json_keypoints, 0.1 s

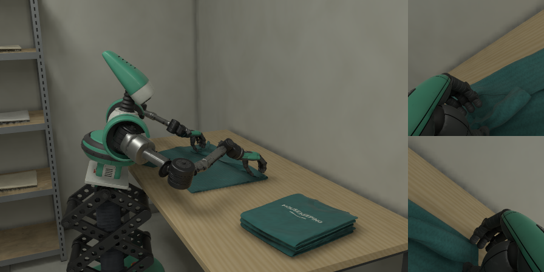R 663 -132 40, 33 8 -94, 92 19 34, 29, tips 15 24 124, 21 69 125, 4 69 126, -12 70 122, -28 71 109. L 474 293 45, 30 16 -94, -83 -45 -34, 30, tips 15 -25 124, 21 -69 125, 4 -69 125, -12 -69 122, -28 -71 109. Base. Camera 92 -1896 707, 18 95 -26, 98 -19 -2
{"right": {"points": [623.1, -141.4, 152.3, 640.2, -136.3, 31.1, 685.7, -126.8, 48.0], "thumb": [15.1, 24.5, 123.9], "index": [20.8, 69.0, 125.4], "middle": [4.1, 68.9, 125.7], "ring": [-12.4, 69.5, 121.5], "little": [-28.0, 70.9, 109.1]}, "left": {"points": [438.3, 273.7, 157.6, 453.6, 282.1, 36.3, 494.6, 304.4, 53.2], "thumb": [15.2, -24.5, 124.0], "index": [21.0, -69.3, 125.5], "middle": [4.0, -69.1, 125.1], "ring": [-12.3, -69.4, 121.9], "little": [-27.7, -71.0, 109.3]}, "base": [0.0, 0.0, 0.000]}

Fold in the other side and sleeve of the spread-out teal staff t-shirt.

{"right": {"points": [625.2, -141.7, 163.0, 634.8, -137.6, 40.9, 681.0, -128.0, 54.8], "thumb": [15.0, 23.8, 123.7], "index": [20.8, 68.7, 125.4], "middle": [4.0, 68.8, 125.7], "ring": [-12.2, 69.2, 121.1], "little": [-27.9, 70.9, 109.1]}, "left": {"points": [442.9, 278.5, 169.2, 451.5, 283.0, 47.1, 494.3, 303.9, 60.9], "thumb": [15.1, -24.7, 124.0], "index": [21.0, -69.2, 125.5], "ring": [-12.2, -69.6, 122.0], "little": [-27.4, -70.7, 109.4]}, "base": [-0.2, 0.2, 0.000]}
